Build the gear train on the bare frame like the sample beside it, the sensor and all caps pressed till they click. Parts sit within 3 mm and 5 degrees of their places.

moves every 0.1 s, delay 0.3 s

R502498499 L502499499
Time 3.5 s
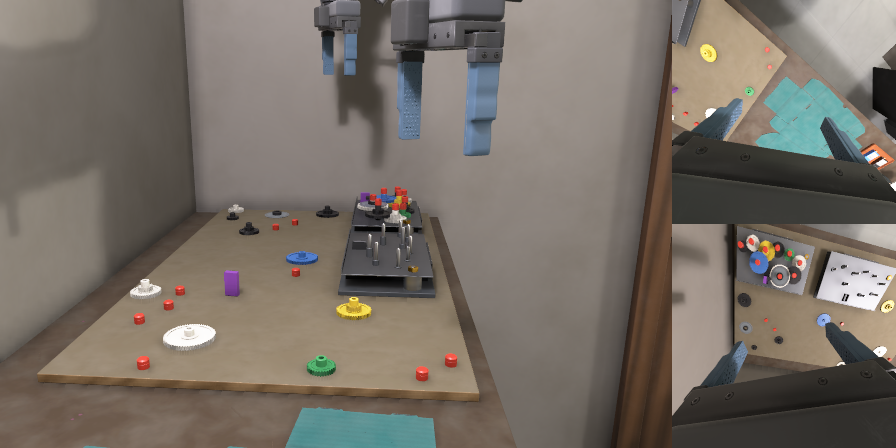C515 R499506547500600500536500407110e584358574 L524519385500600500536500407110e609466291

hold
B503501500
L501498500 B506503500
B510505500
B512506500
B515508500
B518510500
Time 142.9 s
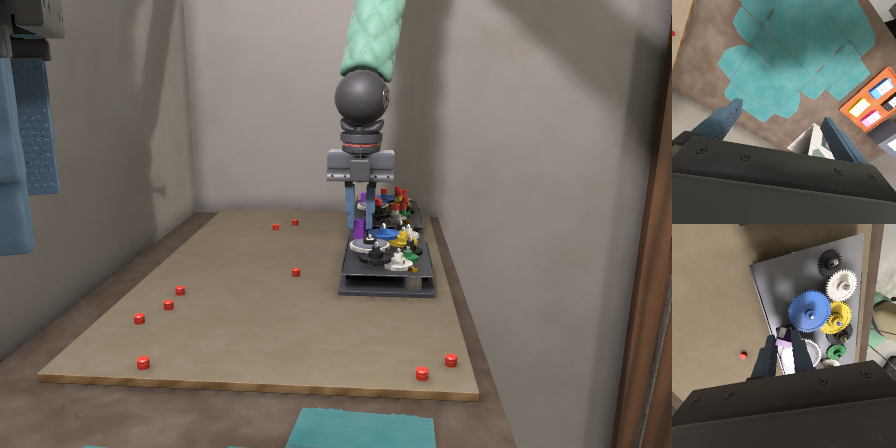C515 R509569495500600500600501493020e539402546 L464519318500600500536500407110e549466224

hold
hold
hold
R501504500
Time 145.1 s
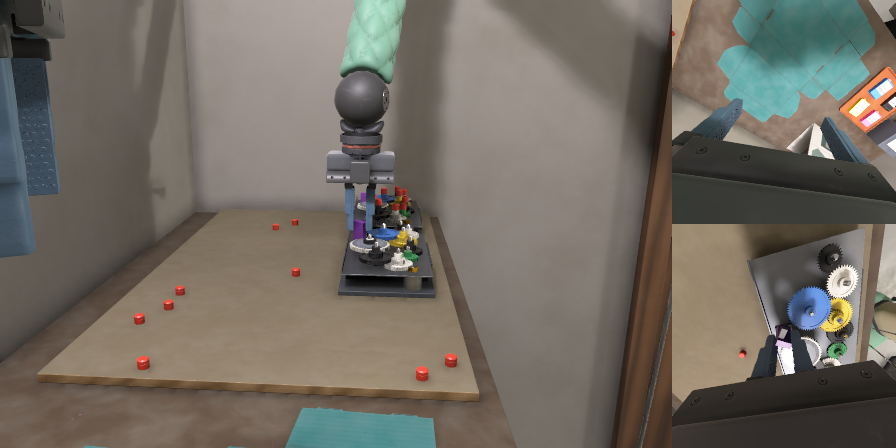C515 R509569493500600500600500493020e539404547 L464519318500600500536500407110e549466224

R502492500
R502489499
hold
R502495499
hold
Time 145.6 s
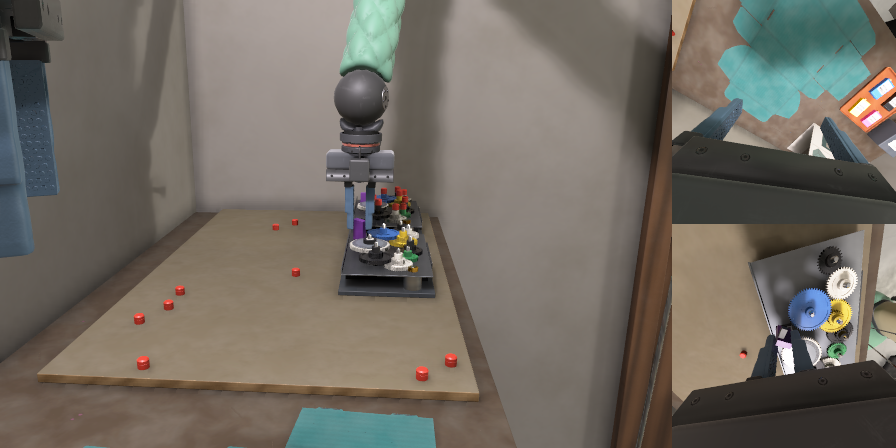C515 R508568494500600500600500493020e540401546 L464519319500600500536499407110e549466224

hold
R497499501498508500500
R492499502497515501500
R482498504497519501500
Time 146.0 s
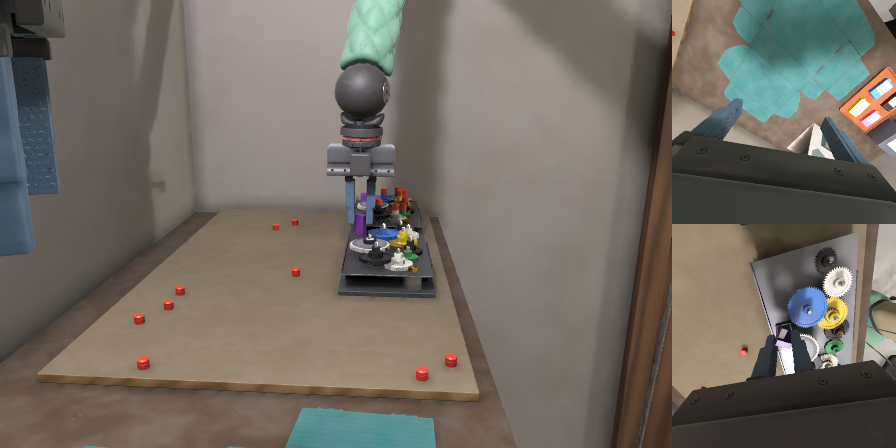C515 R509566494500600500600500493020e539400546 L464519318500600500536500407110e549466224

R474497506498519501500
R466496508497520501500
R465498509497519502500
R467506508497519502500
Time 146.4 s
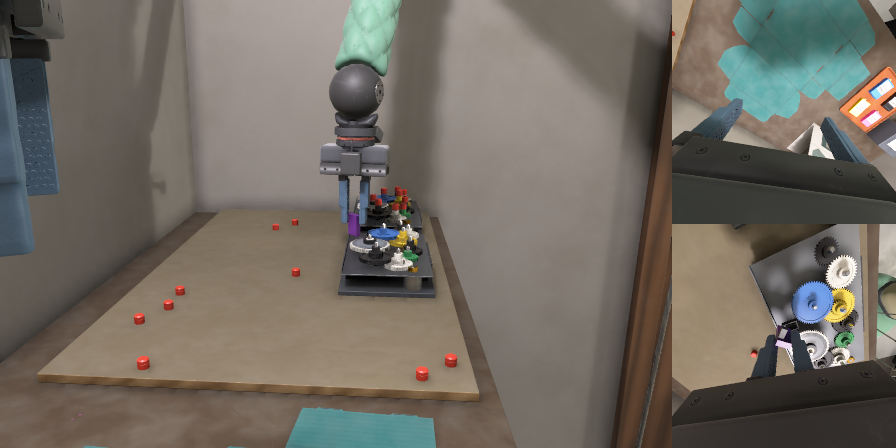C515 R503566495499600497596500473020e541401546 L464519318500600500536499407110e549466224

R475514506498519502500
R486519503498519502500
R494520501498519502500
R499519500498520503500
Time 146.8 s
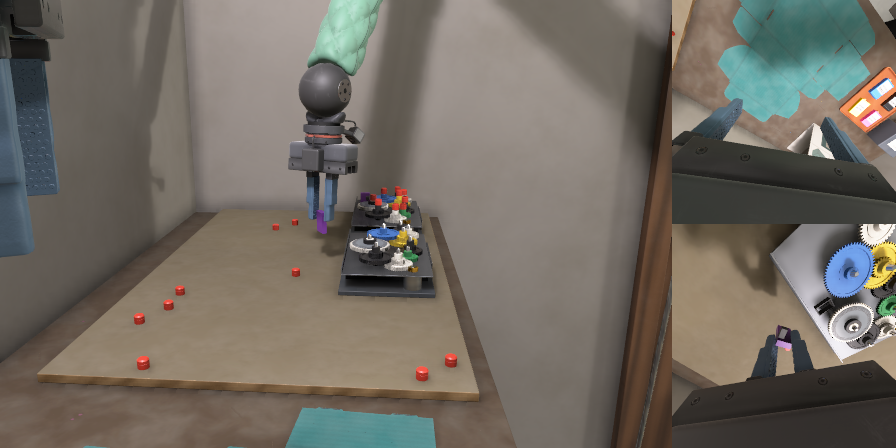C515 R489568498496600493585500448020e541407549 L464519318500600500536500407110e549466224

R500514499498518503500
R501510499499514502500
R501506499499509501500
R502504499
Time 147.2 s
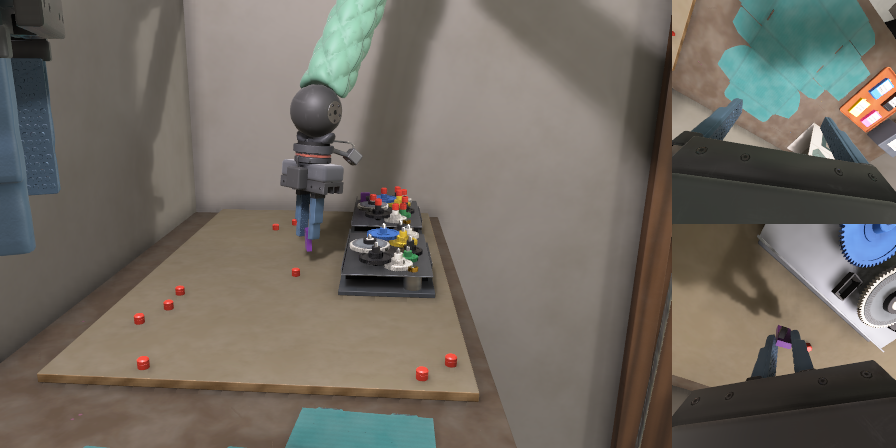C515 R486576499491599492567500426020e543417552 L464519318500600500536499407110e549466224

R501503500
R501502500
R502501500
hold
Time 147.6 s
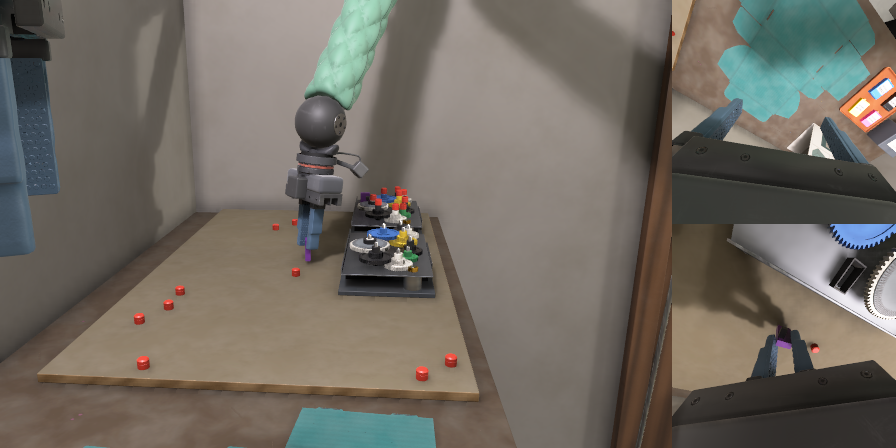C515 R485579499489599492559500419020e543420553 L464519318500600500536500407110e549466224

R502499499
hold
hold
hold
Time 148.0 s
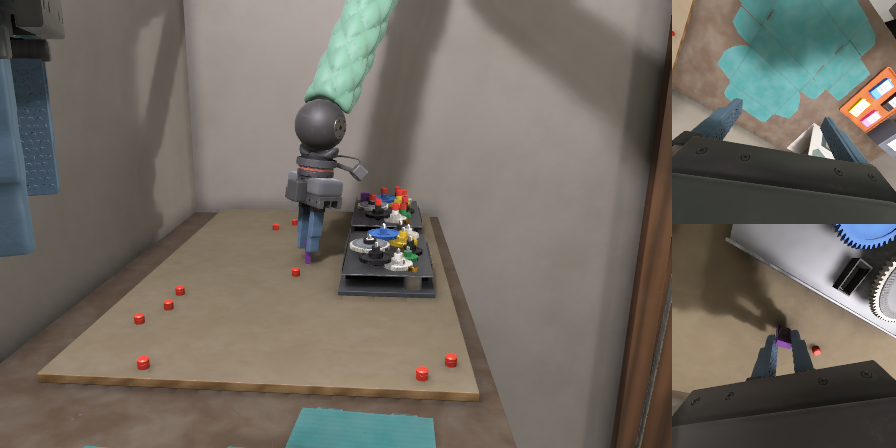C515 R485580499489599492559500419020e543421553 L464519318500600500536500407110e549466224

hold
R502498499
hold
hold
R502498499
hold
hold
R501498499500500500514
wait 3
R502498500501504500500
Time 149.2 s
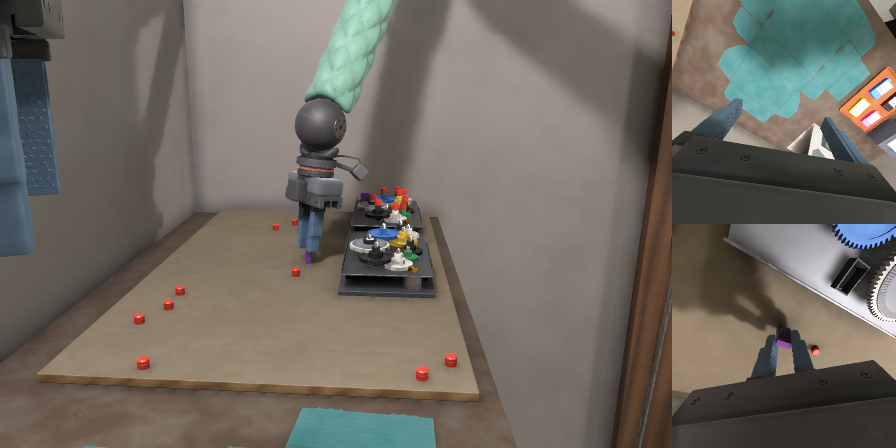C515 R485580499489599492559500419030e543421553 L464519318500600500536500407110e549466224

R502498500502510499500
R502498500502515497500
R501498499502516497500
R501497500502516497500
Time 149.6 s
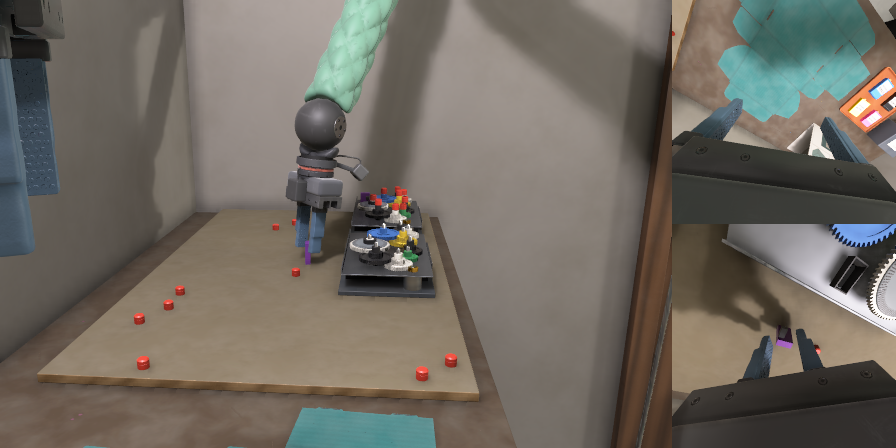C515 R486580499489599494554500416034e544421553 L464519318500600500536500407110e549466224

R501497500501516497500
R501497500501517496500
R501497499501516496500
R502497499501517496500
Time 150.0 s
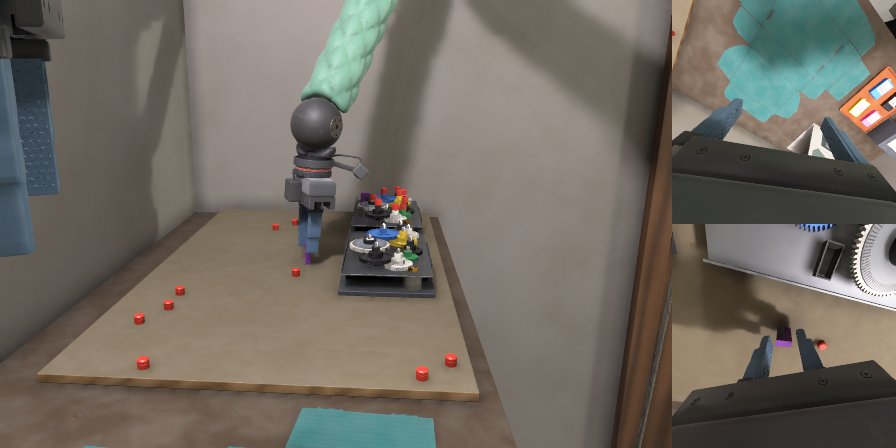C515 R486580499493600498533500406034e544423554 L464519318500600500536500407110e549466224

R502498499501516497500
R502498499500513498500
hold
hold
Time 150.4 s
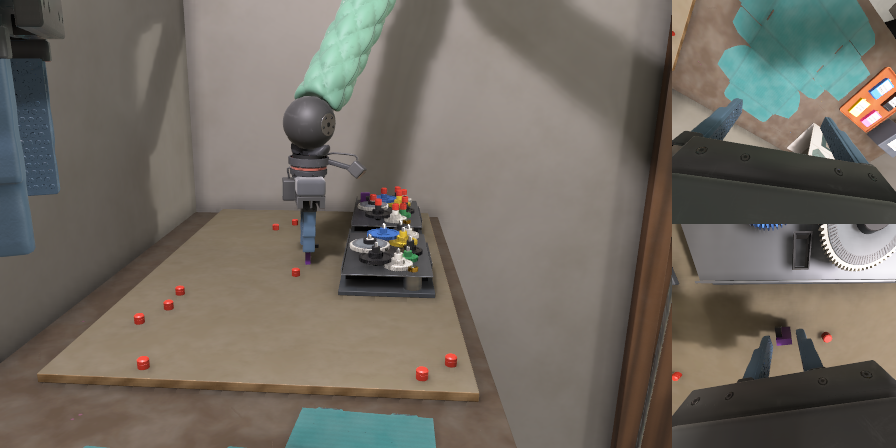C515 R486579499498600500510500400034e544426554 L464519318500600500536500407110e549466224

R501499500500500500500
hold
hold
R502498499500500500466
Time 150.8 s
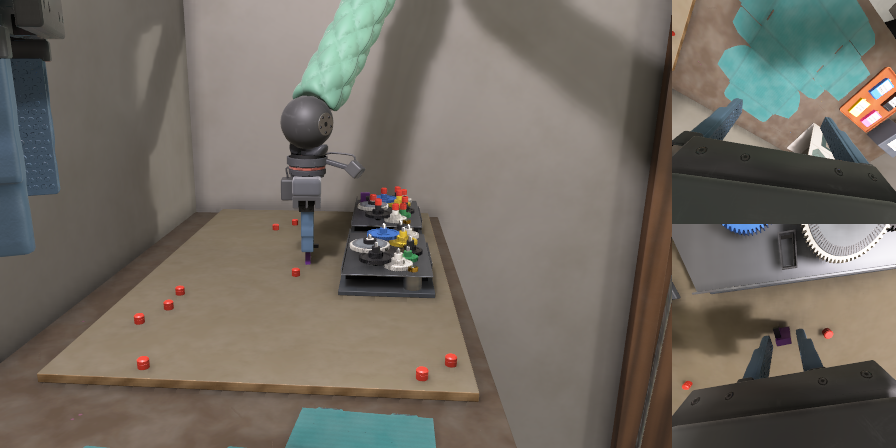C515 R486579499499600500504500400034e544426554 L464519318500600500536500407110e549466224

hold
hold
hold
R501499500
hold
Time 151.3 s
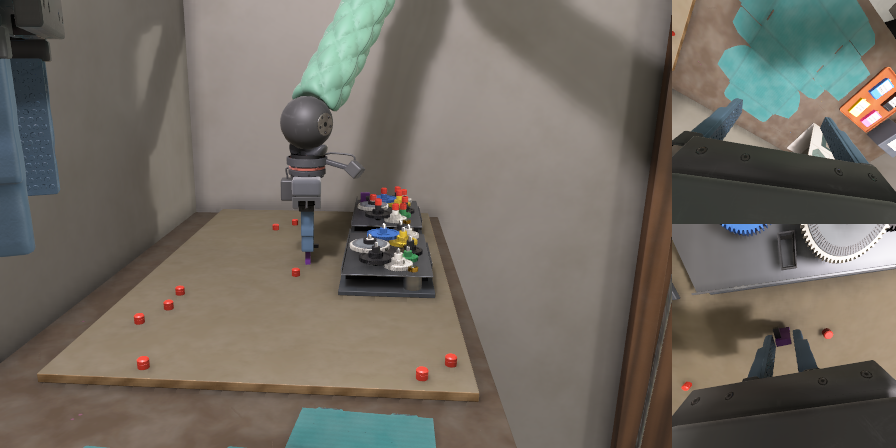C515 R486579499500600500504500400019e544426554 L464519318500600500536500407110e549466224

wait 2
R501497499
R501496499
R502494499501503500500
R503492500500506500500
R503490499500512500500
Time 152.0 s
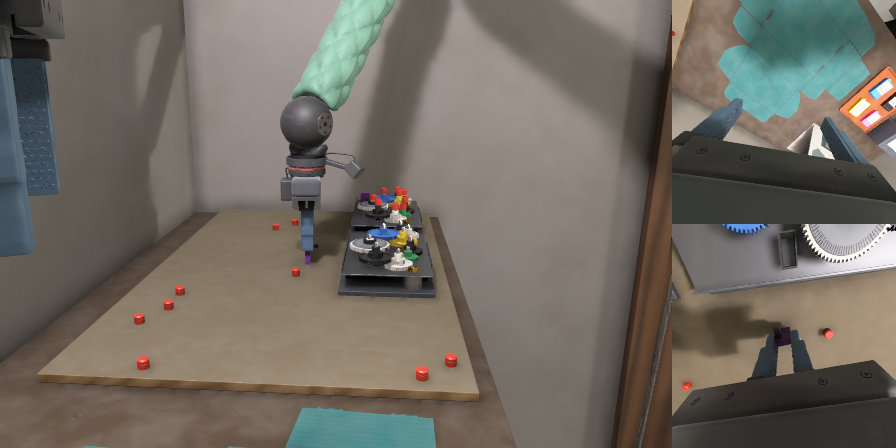C515 R486579499500600500504500400019e544426554 L464519318500600500536500407110e549466224

R505488499500517500500
R507487498500519500500
R509486498500519500500
R512487496500520500500
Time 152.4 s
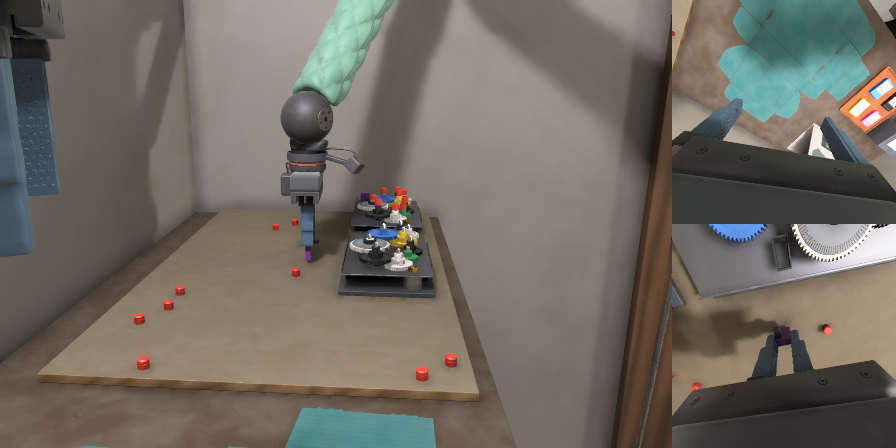C515 R487576499500600500488500401019e545422554 L464519318500600500536500407110e549466224

R515487496500520500500
R517488496500520500500
R518489496500520500500
R517491496500519500500
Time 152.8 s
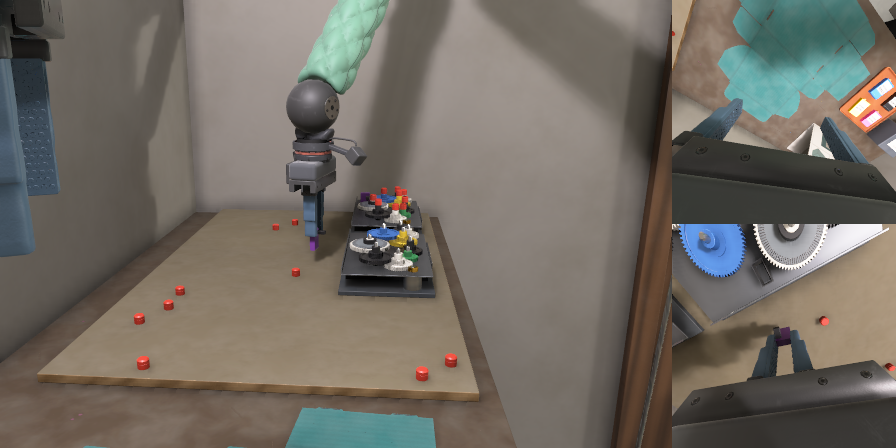C515 R490572498500600500464500407019e546416553 L464519318500600500536500407110e549466224

R517492495500520500500
R516493496500520500500
R515493496500520500500
R514494497500520500500
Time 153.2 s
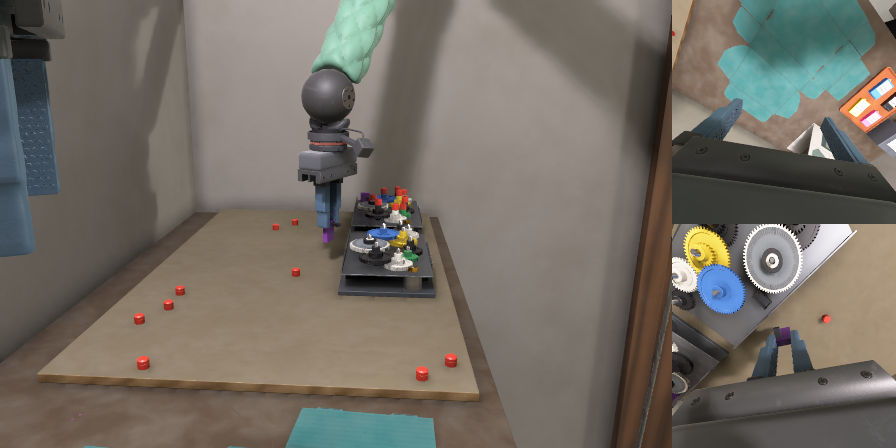C515 R497568496500600500439500421019e547410553 L464519318500600500536500407110e549466224

R514495496500520500500
R513496497500520500500
R511496497500519500500
R510497497500519500500
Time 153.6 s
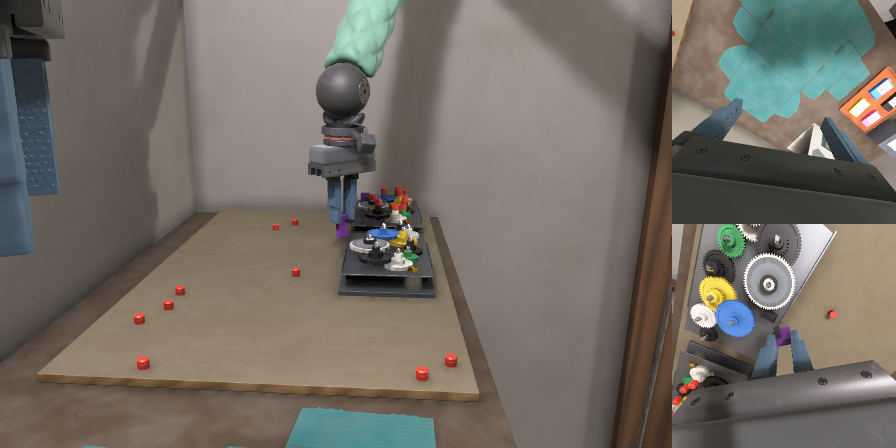C515 R503566495500600500417500445019e549408553 L464519318500600500536500407110e549466224

R510498498500520500500
R508499498500521500500
R507500498500520500500
R505500498500520500500
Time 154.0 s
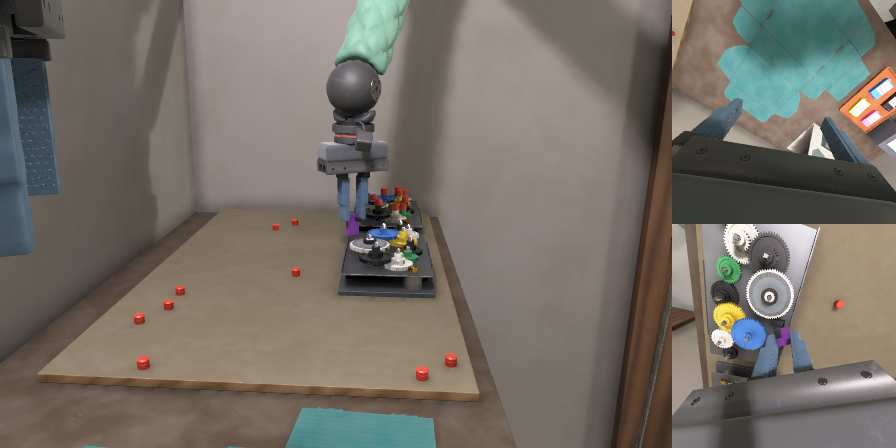C515 R506565494500600500406500467019e551407553 L464519318500600500536500407110e549466224

R504501499501519500500
R503501499501514500500
R502500499500509501500
R501499499
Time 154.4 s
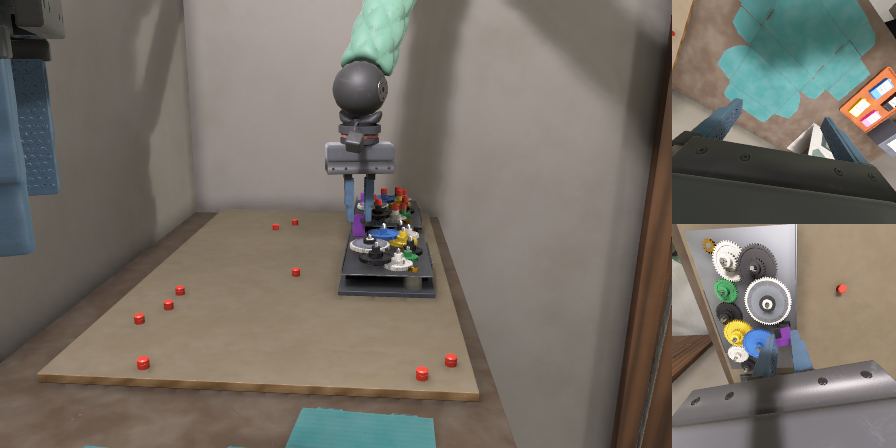C515 R508566494500600500400500495019e553409554 L464519318500600500536500407110e549466224

hold
hold
hold
R502500499
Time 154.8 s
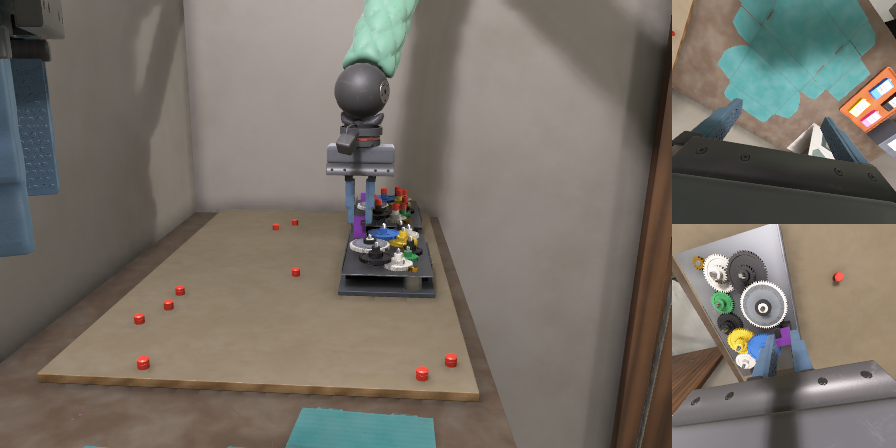C515 R508566493499600500400499507019e553409555 L464519318500600500536500407110e549466224

R502502499
R502504499
R501505500
R501506500
R502507500
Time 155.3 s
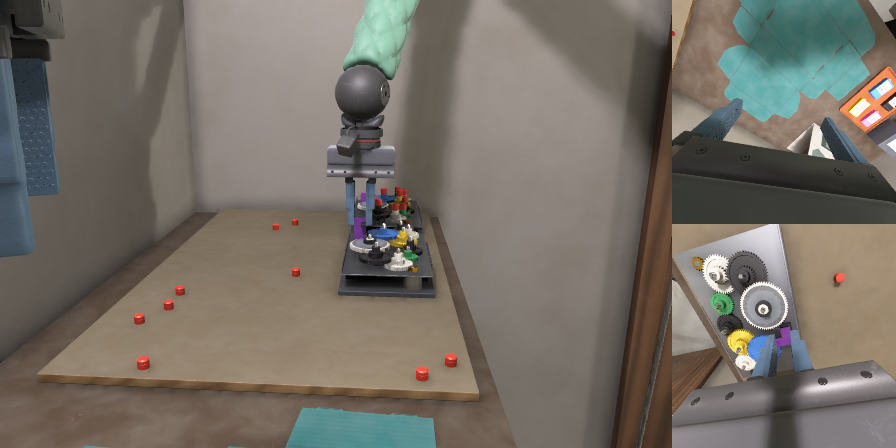C515 R509567493499600500400499506019e553411555 L464519318500600500536500407110e549466224

R502506499
R501503499
hold
hold
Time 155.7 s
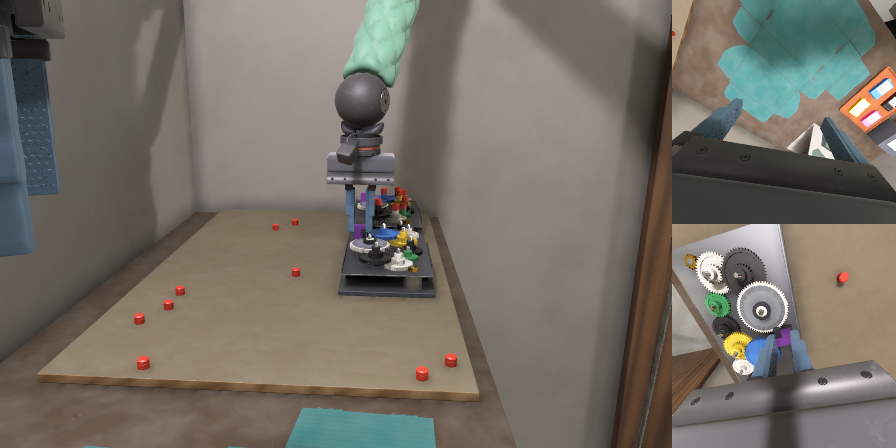C515 R509571494499600500400499506019e552414555 L464519318500600500536500407110e549466224

hold
R502501499500500500510
hold
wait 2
R501497500
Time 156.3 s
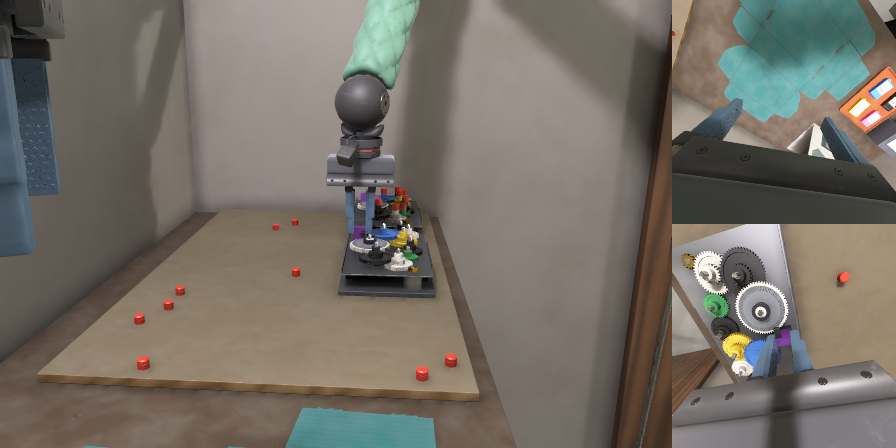C515 R509571493499600500400499506019e552414555 L464519318500600500536500407110e549466224

R501490500
R500484497
R493482487500497500500
R485484476500492500500
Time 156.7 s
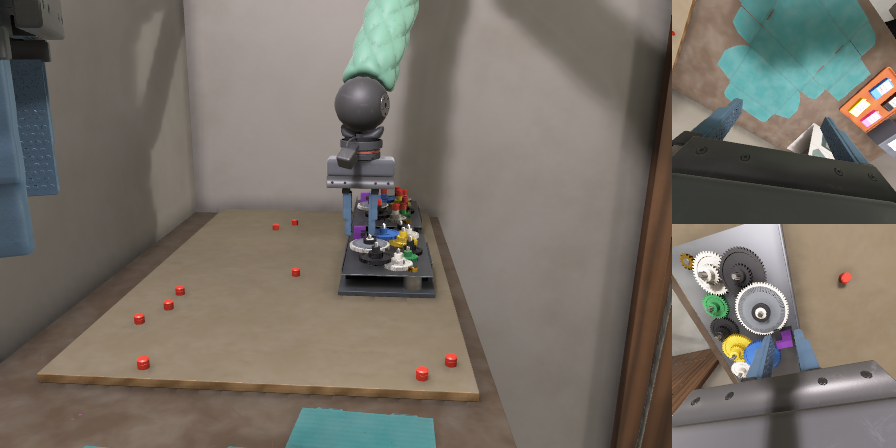C515 R509571493500600500400500506029e552413555 L464519318500600500536499407110e549466224

R476492467500487500500
R472500462500482500500
R470504459500480500500
R470504457500479500500
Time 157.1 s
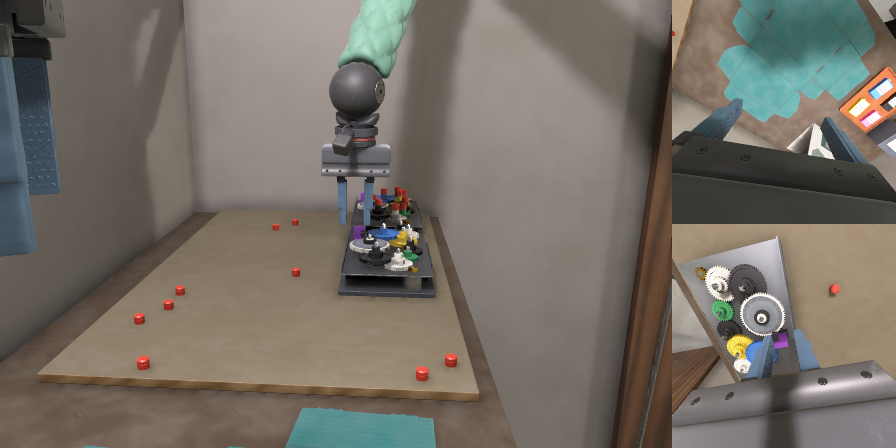C515 R504565487499600500400499499029e551416556 L464519318500600500536500407110e549466224

R471503459500480501500
R471503459500480501503
R471503458500480501500
R470504457500480500500
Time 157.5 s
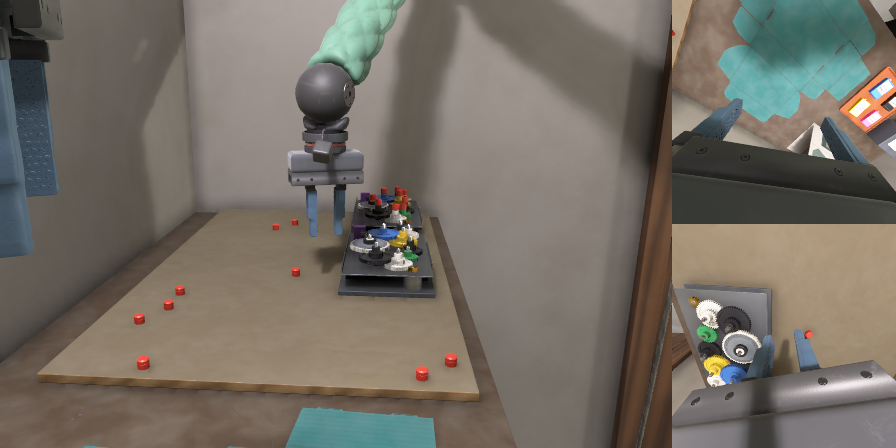C515 R491567470500600500404500471029e546440556 L464519318500600500536499407110e549466224

R470504458500480500500
R469505458500480501500
R470504459500480501500
R471504459500480501500
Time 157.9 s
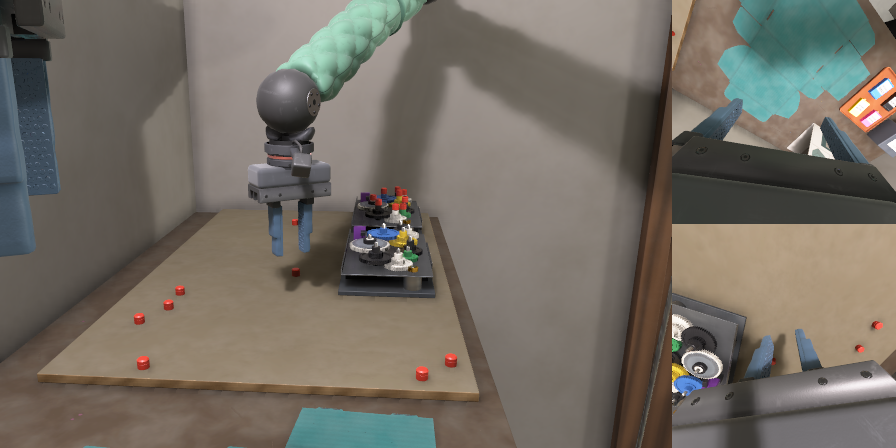C515 R479569453500600500416500445032e539468551 L464519318500600500536500407110e549466224

R470503458501480501500
R471503459501480501500
R470504458500480500500
R470504459500480500500
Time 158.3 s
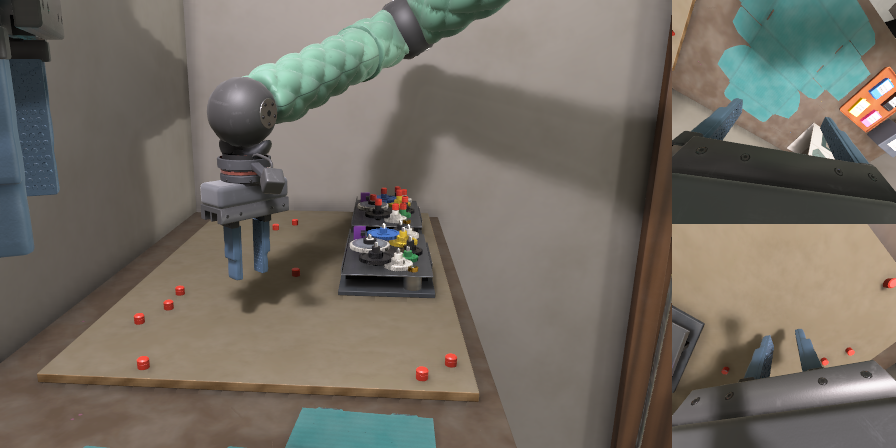C515 R466571436500600500436500423032e531490539 L464519318500600500536499407110e549466224

R472503460500480501500e470527458
R474503463500480501500
R478502469500480501500
R483502475500481500500
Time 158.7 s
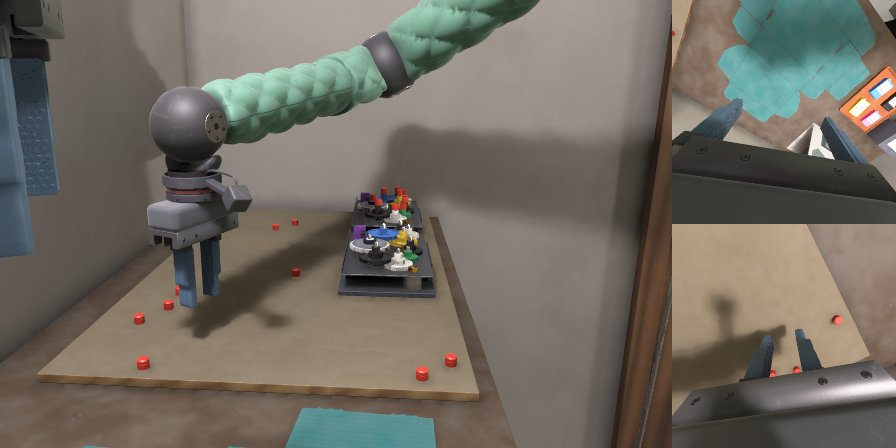C515 R454573419500600500460500408032e520504523 L464519318500600500536500407110e549466224

R489500483500485500500
R493499489500490501500
R498499495
hold
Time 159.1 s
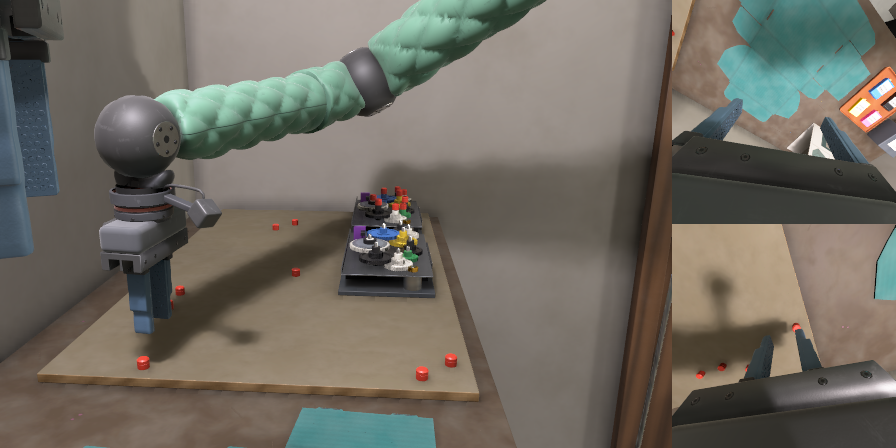C515 R445575406500600500487500401032e512508512 L464519318500600500536500407110e549466224

R501498500500500500500
hold
hold
R502506498
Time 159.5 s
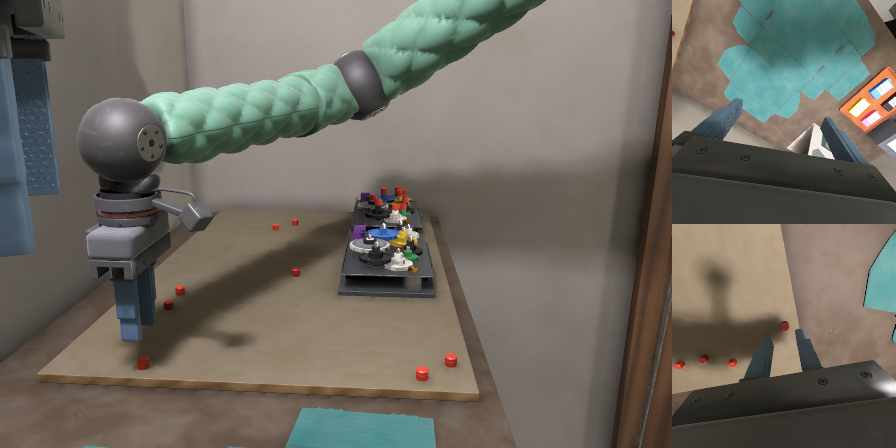C515 R443575404499600500493500400032e511508511 L464519318500600500536500407110e549466224

R502514497
R503519498
R502519499
R502514500
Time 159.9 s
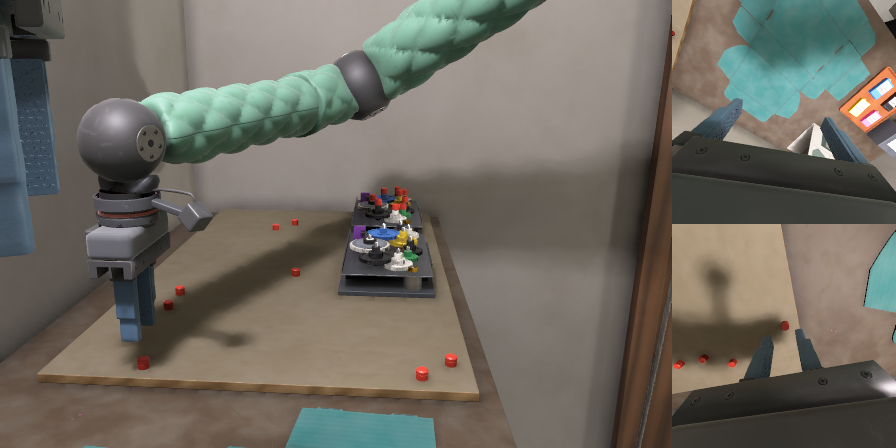C515 R443577404500600500493500400032e512510510 L464519318500600500536500407110e549466224

R501509499
R501503499
hold
R501498500
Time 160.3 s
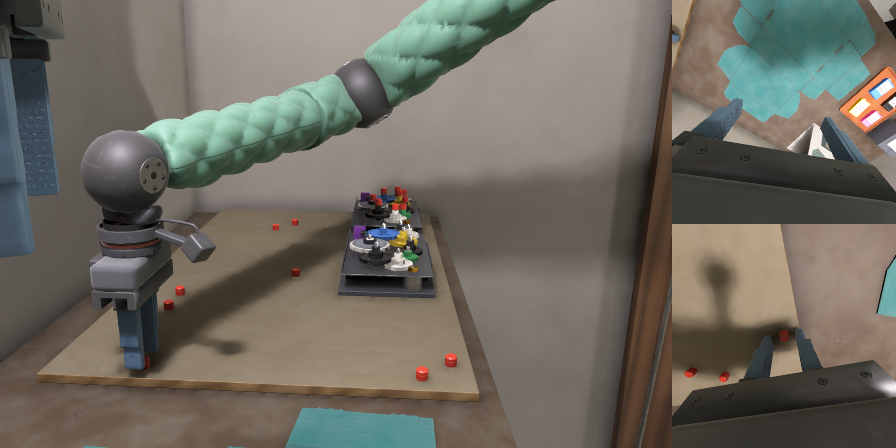C515 R444585404500600500493500400032e513512509 L464519318500600500536500407110e549466224

R501498500500500500468
hold
hold
hold
hold
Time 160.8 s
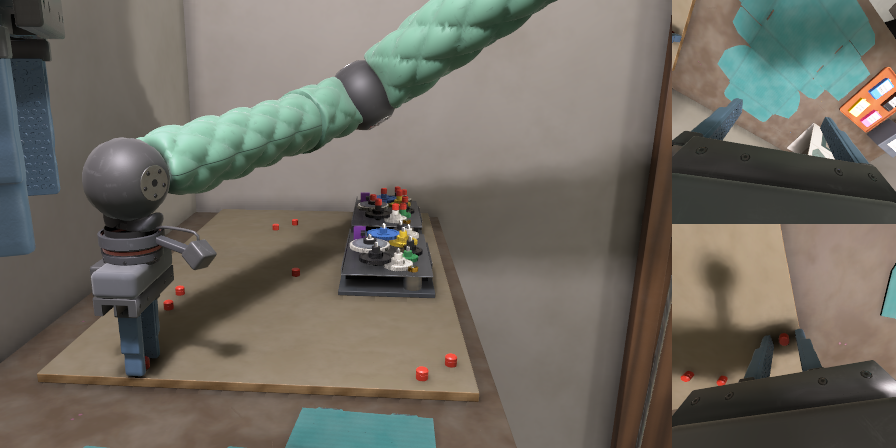C515 R444586404500600500493500400032e513513509 L464519318500600500536500407110e549466224

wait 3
R502489501
R506480503
R517471512
R530469522e509479527
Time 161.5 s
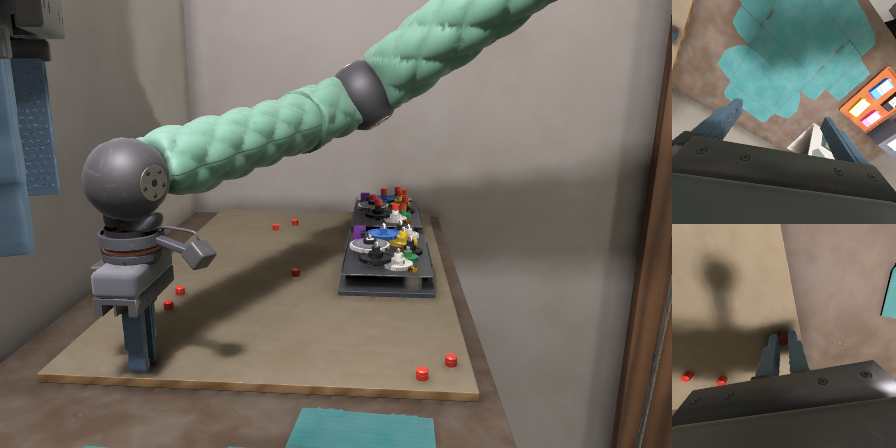C515 R444585404500600500493500400013e513512510 L464519318500600500536500407110e549466224

R539472531e516473535
R544480534e520473536
R546487535e523472535
R547490536
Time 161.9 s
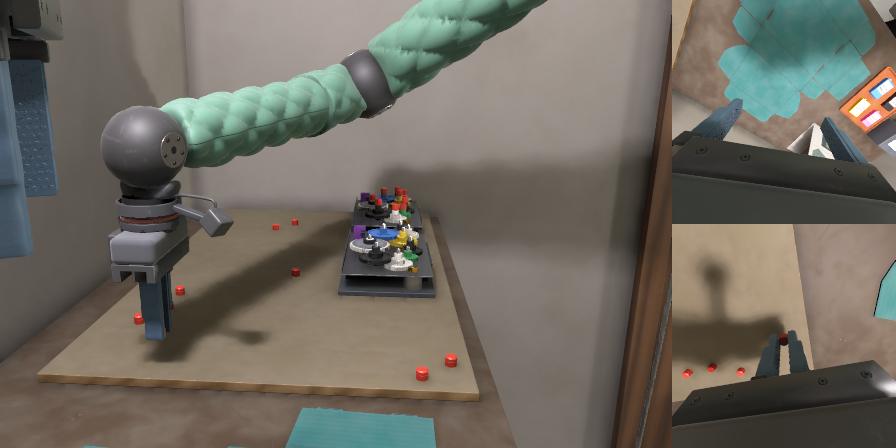C515 R452574411499600500493500400013e517503522 L464519318500600500536500407110e549466224

R547492536
R547494535
R548495537
R548495537
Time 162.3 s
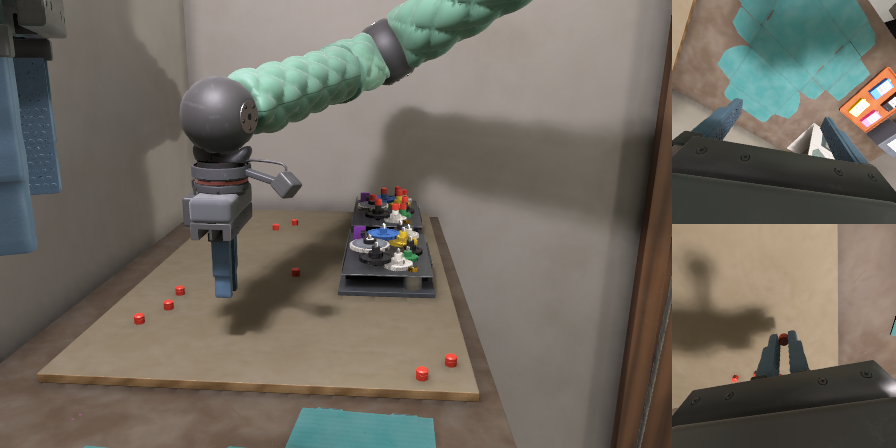C515 R470569425499600500493500400013e528488538 L464519318500600500536500407110e549466224

R547495536
R547495536
R547495537
R547495536
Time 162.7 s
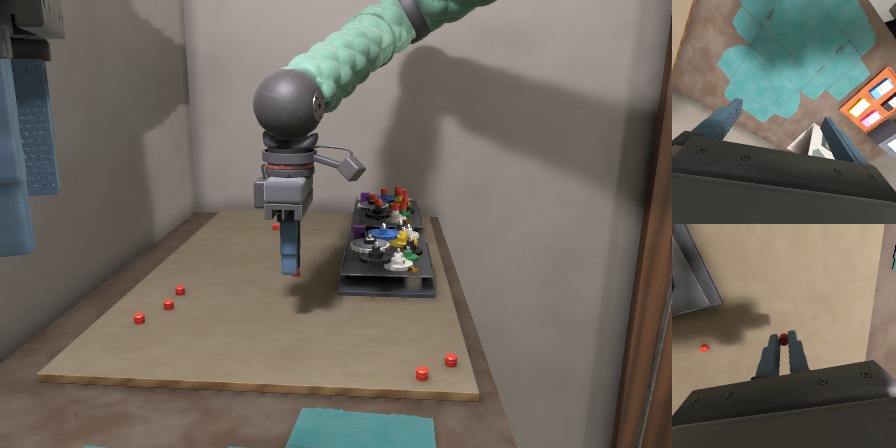C515 R489568441499600500493500400013e539467551 L464519318500600500536500407110e549466224

R545496534
R543497532
R537499529
R530500523
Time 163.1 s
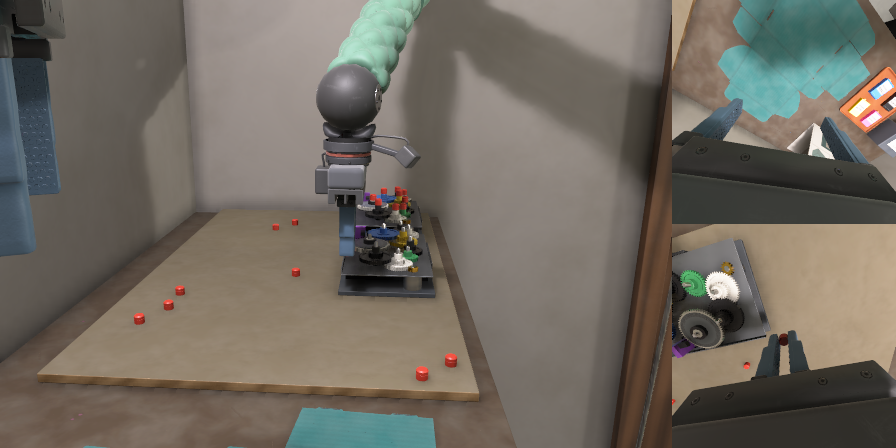C515 R507566456499600500493500400013e546441556 L464519318500600500536500407110e549466224

R520502515
R512503508
R506502503
hold
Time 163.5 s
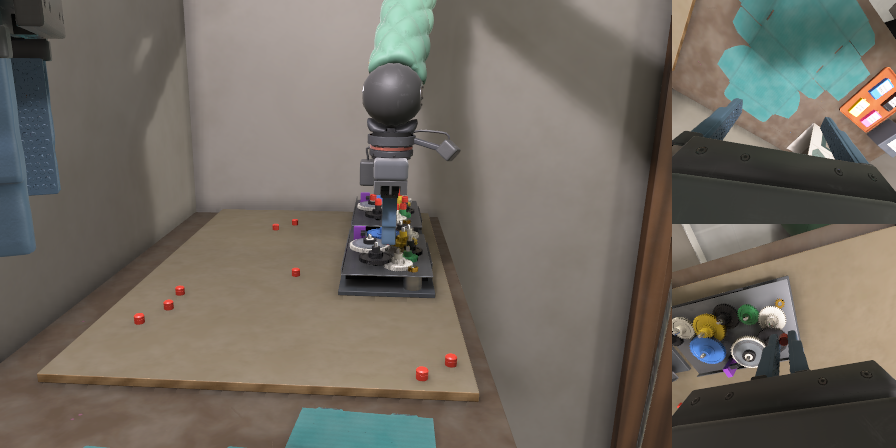C515 R521566467500600500493500400013e549426557 L464519318500600500536500407110e549466224

R502499500
hold
hold
R502500500
